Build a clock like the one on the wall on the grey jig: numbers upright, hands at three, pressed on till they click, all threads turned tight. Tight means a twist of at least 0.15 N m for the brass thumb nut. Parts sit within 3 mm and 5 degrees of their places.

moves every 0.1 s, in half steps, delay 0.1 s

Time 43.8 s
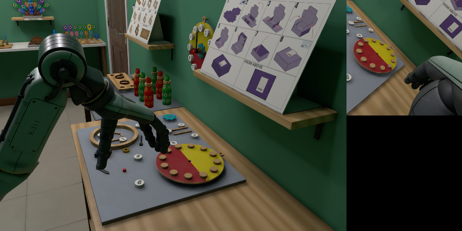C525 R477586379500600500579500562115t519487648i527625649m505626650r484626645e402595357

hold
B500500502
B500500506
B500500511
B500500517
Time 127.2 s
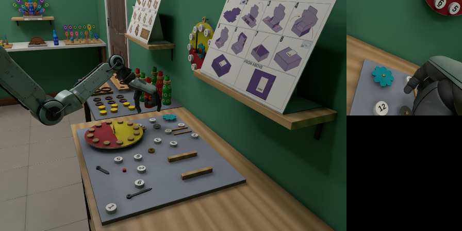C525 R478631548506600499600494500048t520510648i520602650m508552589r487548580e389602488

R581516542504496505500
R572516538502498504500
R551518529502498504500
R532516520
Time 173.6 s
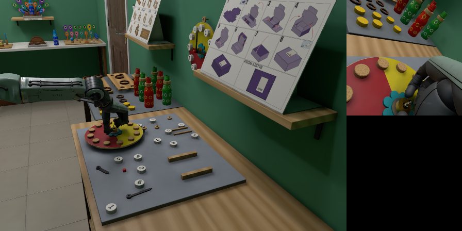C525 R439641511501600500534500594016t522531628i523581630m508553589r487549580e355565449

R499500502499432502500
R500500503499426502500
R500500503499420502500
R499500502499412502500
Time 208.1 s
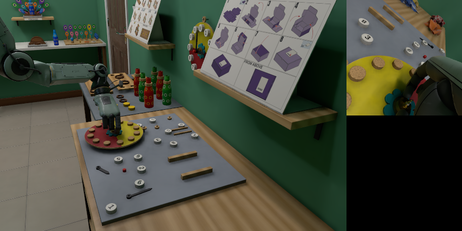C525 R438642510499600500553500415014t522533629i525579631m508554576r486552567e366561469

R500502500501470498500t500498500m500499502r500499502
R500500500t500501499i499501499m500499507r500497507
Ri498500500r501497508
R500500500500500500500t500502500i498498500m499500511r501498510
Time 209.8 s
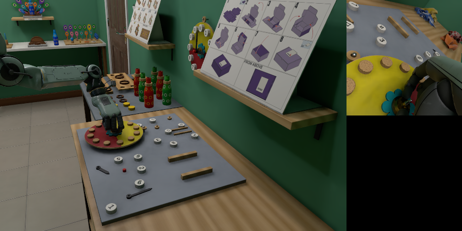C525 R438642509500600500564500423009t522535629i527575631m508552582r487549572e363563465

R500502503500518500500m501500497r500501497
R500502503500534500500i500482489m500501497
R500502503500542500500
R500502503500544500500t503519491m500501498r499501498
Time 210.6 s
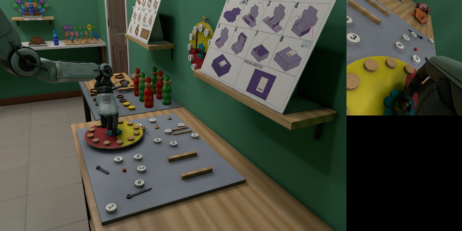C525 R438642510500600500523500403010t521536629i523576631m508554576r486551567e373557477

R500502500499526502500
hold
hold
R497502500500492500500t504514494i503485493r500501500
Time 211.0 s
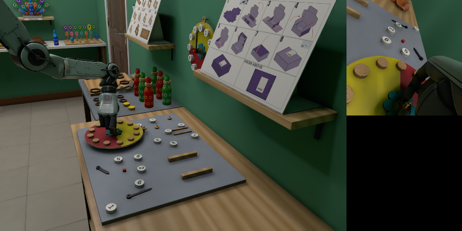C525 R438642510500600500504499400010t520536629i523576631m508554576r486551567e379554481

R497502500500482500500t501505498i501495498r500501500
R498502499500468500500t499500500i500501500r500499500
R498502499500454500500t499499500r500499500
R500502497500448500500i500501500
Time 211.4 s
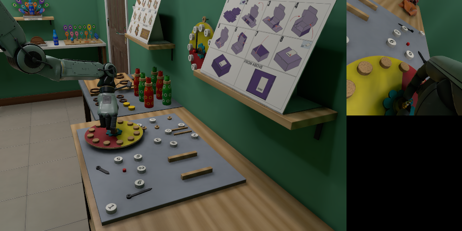C525 R438642510500600500517500401010t522536629i524576631m508554576r486552567e375556478

R500502497500448500500t499498500i500501500
R501502498500446500500t499496500i500503499
R501500498501450498500t499495500i500504499
R501500498501470498500t499497500i499503500m500500501r500500501
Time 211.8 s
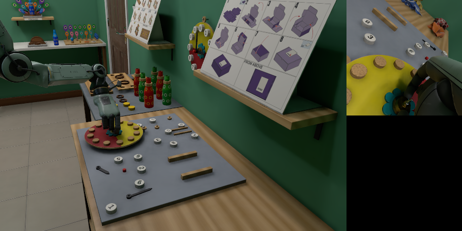C525 R437642510499600500553500415014t520533629i523579631m508554576r486551567e366561469

Rt501500500m500499506r500498506
Rm500498509r501498509
Rt502501500i500498499m500499513r501498511
Rt502504500i501494499
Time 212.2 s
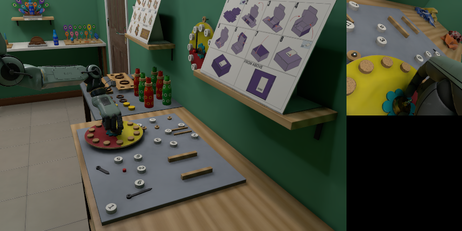C525 R438642510500600500564500423017t521531629i523582631m508552583r487549574e363563465

Rt501505500r500500504
Ri501495500
Rt500499500i500498500
Rt501504497i501494497m500500498r500500499
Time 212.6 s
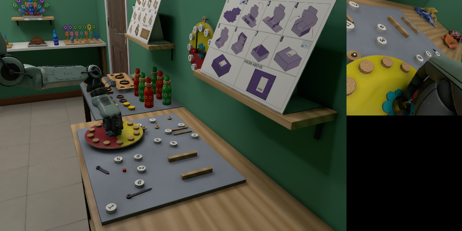C525 R438642510500600500564500423011t522534629i524577631m508552590r487548580e363563465

R500500500t501512495i502487494m500499496r500500496
Rt502518492i503483491
Rm500500496r500500496
Rt502519492i504481491m500500496r500500497
Rm500500496r500500497
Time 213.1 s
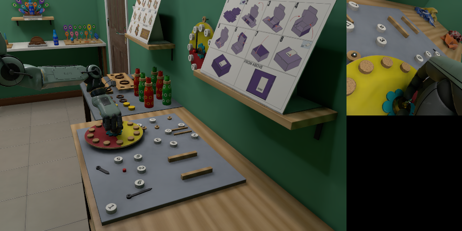C525 R438642510500600500564500423010t523535628i524576630m508552585r487548575e363563465

Ri504481490m500500496r500500497
R500502503500498500500t501519491m500500496r500501497
R502502504
Rm500500496r500501497
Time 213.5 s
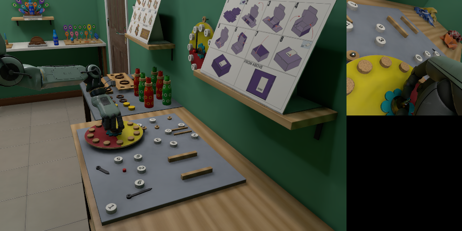C525 R437642509500600500564500423009t523535629i529575631m508552580r487549571e362563465

R502502504500502500500
R504502505500518500500
R504502505500534500500t502519491m500502499r500501498
R504502505500542500500
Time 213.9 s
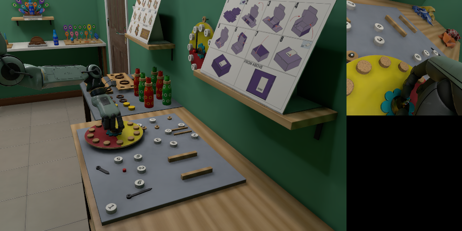C525 R437642509500600500560500420009t522535629i529575631m508552577r487550569e364562467

R505502504500544500500
R505502504500544500500t506519491i498481489m500501499r499501499
R503502502500544500500
R503502502499544502500
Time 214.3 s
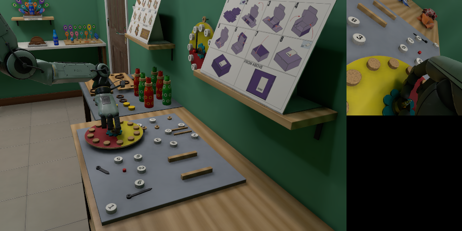C525 R438642510501600500528500404010t519536629i526575631m508554576r486551567e373558477

R500502503499542502500
R499502502500528500500
Rt509519491
R500502500
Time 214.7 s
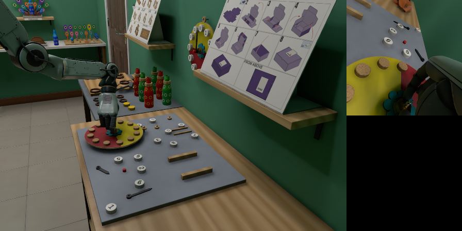C525 R438642510501600500505500400010t518536629i524576631m508554575r486551567e378555481

hold
hold
R500502500499494502500t507515493i502485492
R497502500500484500500t503505498i501495498
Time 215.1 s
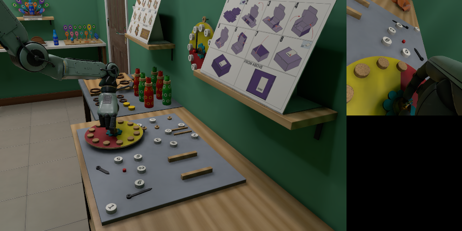C525 R438642510500600500506500400010t519536629i524575631m508554575r486551567e378555480

R498504499500468500500t499500500i500501500
R498504499500450500500t499499500
R498502499500442500500t498498500i500501500
R500502497500444500500i500501500
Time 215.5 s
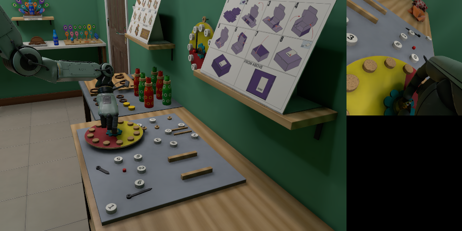C525 R438642510500600500534500406012t519535629i524577632m508554575r486551567e369560473

R501502498500466500500t499496500i500503500
R500500500500488497500i500504499
Rt501498500m500500501r500499501
R502500501500500500500t504502500i500496499m500498514r501497513
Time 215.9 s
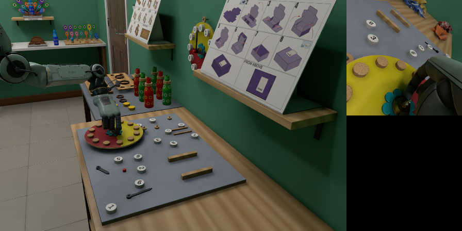C525 R437642509500600500553500415017t518532629i524580631m508554575r486551567e366561469

R500500500t504505500
Ri500495500
Rt501504500i499500500
Rt501501499i500497499
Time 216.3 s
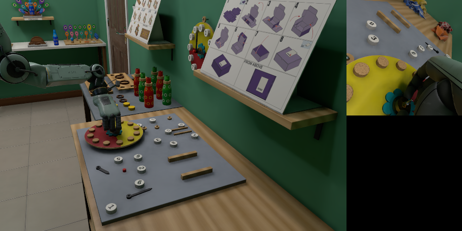C525 R438642510500600500553500415011t522534629i524577631m508552589r487548580e366561469

Rt502509496i502489495m500500497r500500497
Rt502515492i503483491m500500496
Rt502517492i504482491r500500496
Rt502518492i504481491m500500496r500500496
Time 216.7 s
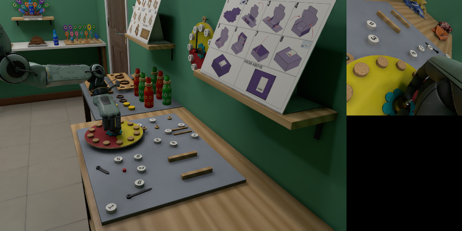C525 R437642510500600500553500415010t522535628i524576630m508552586r487548577e366561469

Rt502519492m500500496
Ri502481490m500500496r500500497
R503502502m500500496r500501497
hold
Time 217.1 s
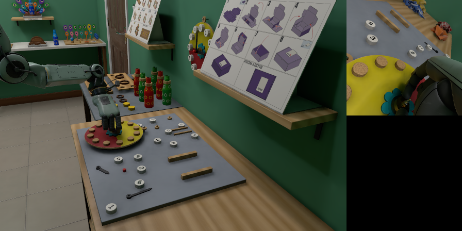C525 R437642509500600500553500415010t523536629i525576631m508552582r487548573e366561469

R502502501500502500500t502519491m500500496r500501497
R500502500500520500500
R502502501500538500500m500501497r500501497
R502502501500544500500
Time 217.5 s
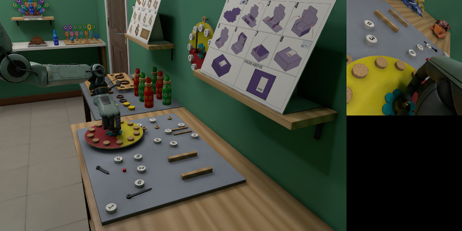C525 R438642510500600500544500410009t520536629i524576631m508553577r487550570e369560473

R502502501499546502500
R502502501499546502500t507519491m500501499r499501499
R499502502500544500500
R499502502500528500500
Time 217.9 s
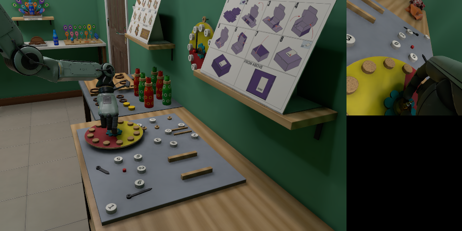C525 R438642510500600500516500401010t515536628i524575631m508554576r487551568e375556479

R497502500499512502500
hold
Rt511519491
R497502500500500500500t509514494i502485493
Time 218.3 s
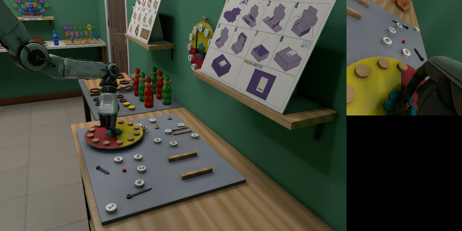C525 R438642510500600500504500400010t515536628i525576631m508554575r486551568e378554481

R496502499500494500500t503505498i500495498
R494502501500484500500t500499500i500501500
R496504499499466502500t499499500
R497504498499450502500t499498500i500501500
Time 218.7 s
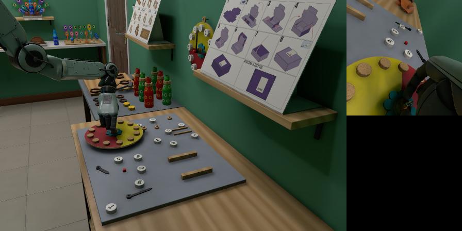C525 R438642510500600500514500401010t516536628i525576631m508554575r486551568e375557478

R498502499500442500500t499498500i500501500
R498500499501444498500t499496500i499503500
R500500500501466498500i500504500
Rt500499500
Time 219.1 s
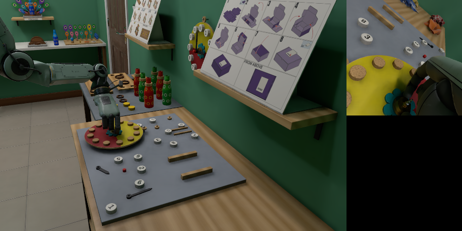C525 R437642510500600500552500414015t515532628i524579631m508554575r486551568e366561469

R502500501500498500500t503500500i500502500m500499505r500499504
Rt508501500i499497499m500498514r501497512
Rt507504500i499494499
hold
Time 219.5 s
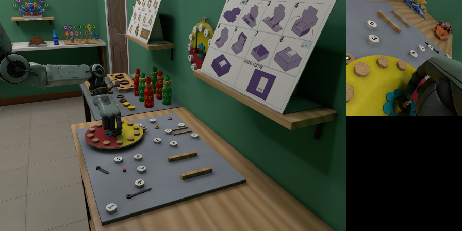C525 R438642510500600500553500415016t518532628i524581631m508553581r486550572e366561469

Rt501504500i500495500
Rt500499500i500499500
Rt501505498i501494497m500500499r500500499
Rt502512494i503487493m500500496r500500496
Rt502518492i503482491
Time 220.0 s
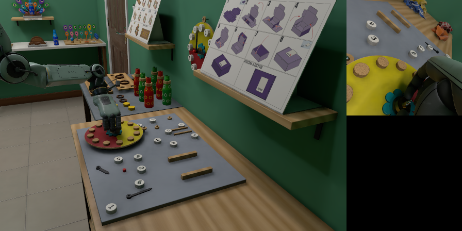C525 R438642510500600500553500415011t522534628i523576630m508552589r487548579e366561469

Rt502516493i503483492m500500496r500500496
Rt502518492i503481491m500500496r500500497
Ri504481490m500500496r500500497
Rt503519491m500500496r500500497
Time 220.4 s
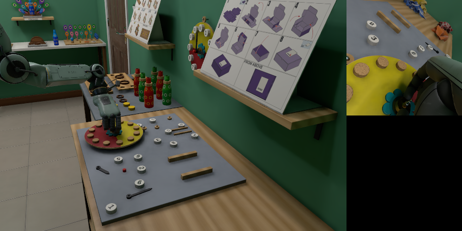C525 R438642510500600500553500415010t522536628i523576631m508552583r487548574e366561469

Rm500500496r500501497
R502502501500504500500
R503502502500520500500t501519491m500500496r500501497
R503502502500536500500
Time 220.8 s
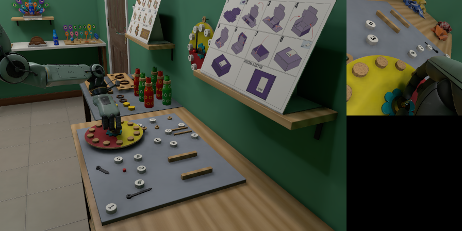C525 R437642509500600500552500415010t523536629i525576631m508552579r487549571e366561469

R503502502500544500500
R503502502500546500500m500502499r500502498
R502502501500548500500
R500502500500544500500t509518492
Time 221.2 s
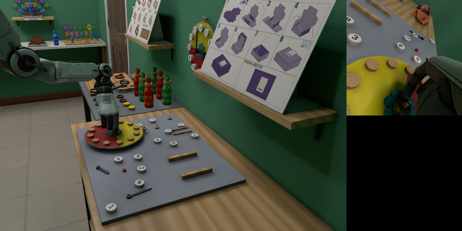C525 R438642510501600500525500403009t517536628i526576631m508553576r487550568e373558477

R500502500499528502500
hold
hold
Rt509514494i501485492
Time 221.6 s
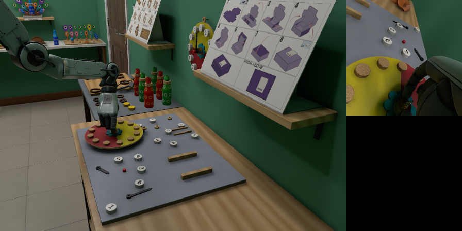C525 R438642510500600500505500400009t515537628i526576631m508554576r487552567e378554481

Rt503505498i500495498
Rt500499500i499500500
Ri499501500
Rt500498500i500501500
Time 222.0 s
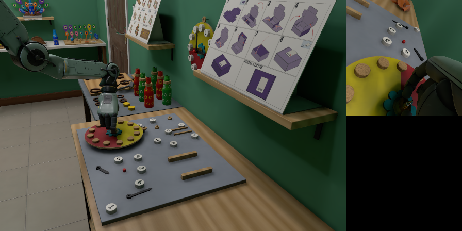C525 R438642510500600500505500400010t515536628i526576631m508554576r487552567e378554481

R500502500500502500500t500498500i500502500
Rt500496501i500504500
Rt502492502i499507500m500499504r500499503
Rt505495501i498505500m500498508r500499506
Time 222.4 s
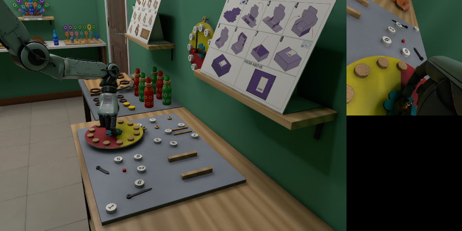C525 R438642510500600500504500400017t515532629i526580631m508554577r487551568e379554481

Rt505498500i497503500m500498509r500499507
Rt505501499m500499508r500499507
Rm499500506r500499506
R500498500r500498505
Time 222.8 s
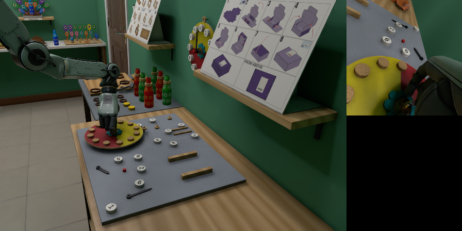C525 R438642510500600500504500400019t521530628i523583631m508552587r487550577e379554481

R500490500500498500500t501500500
R500478500500494500500m500500501
R500462500500492500500
R498452499500490500500
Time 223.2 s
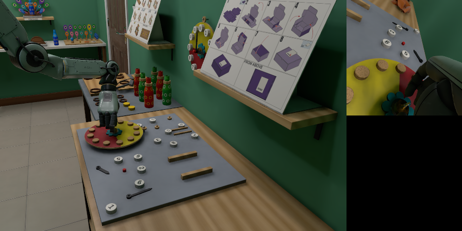C525 R438637510500600500507500400019t522530628i523583631m508552589r487548579e376556479

R498446499500488500500
R498448499500488500500
R500458500500490500500
R500474500499492502500
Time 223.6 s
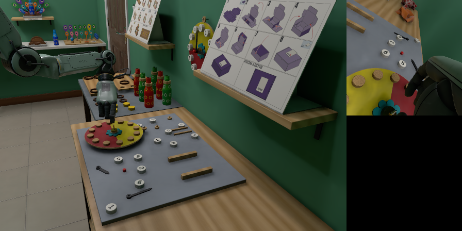C525 R438626510500600500516500401019t522530628i523583631m508552589r487548579e372558475

R502488501
hold
R500500500
hold
hold
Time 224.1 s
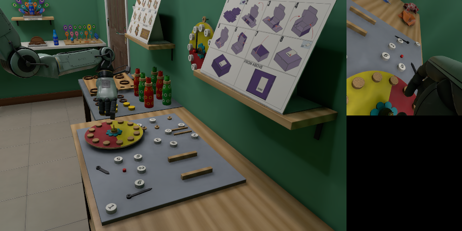C525 R438625510500600500518500402019t522530628i523583631m508552589r487548579e372558475

Rt500497505i498504506
Rt501487515i497517516
Rt502472520i496532518
Rt498465514i498532511
Rt497472505i500524502
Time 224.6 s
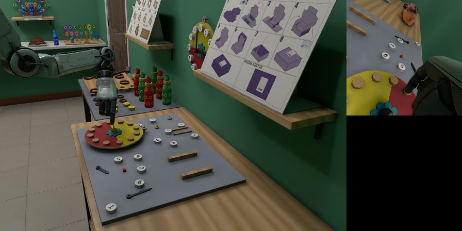C525 R438625510500600500518500402060t523504649i519614650m508552589r487548579e372558475

hold
Rt498493499
hold
hold
hold
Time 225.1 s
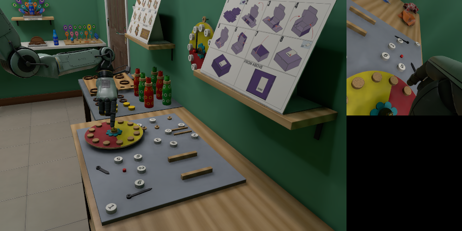C525 R438625510500600500518500402082t519488648i520625648m508552589r487548579e372558475

R507490508500494500500t500501500i500494501
R515480517501488498500t500504501i500490501
R526466528501480498500t500508501i500488501
R535454537500472500500t500510501i500489501
